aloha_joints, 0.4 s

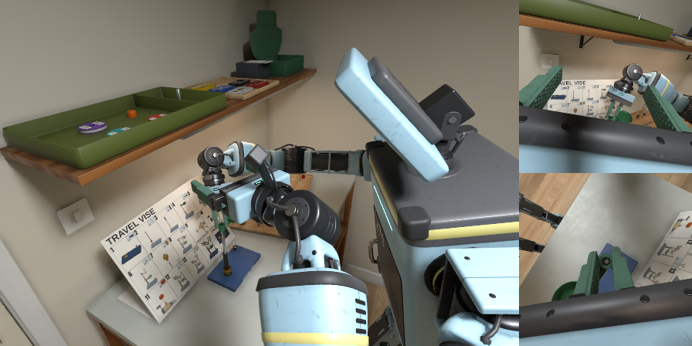R joints 91 24 -62 66 -76 96 -71, 545 -104 235, -23 53 -82, 92 40 0, 17. L joints 95 52 -46 132 56 -53 -133, 450 105 526, 73 -67 -7, -68 -74 1, 110. Torso joints 495. Base. Camera 310 551 782, 14 -87 -48, -99 -15 -4
[1.656, 0.908, -0.810, 2.311, 0.979, -0.923, -2.318, 1.00, 1.581, 0.426, -1.079, 1.145, -1.325, 1.670, -1.246, 0.16, 0.495, 0.000, 0.000, 0.000]

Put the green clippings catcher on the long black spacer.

[1.656, 0.908, -0.810, 2.311, 0.979, -0.923, -2.318, 1.00, 1.566, 0.428, -1.083, 1.148, -1.331, 1.658, -1.255, 0.00, 0.495, 0.000, 0.000, 0.000]
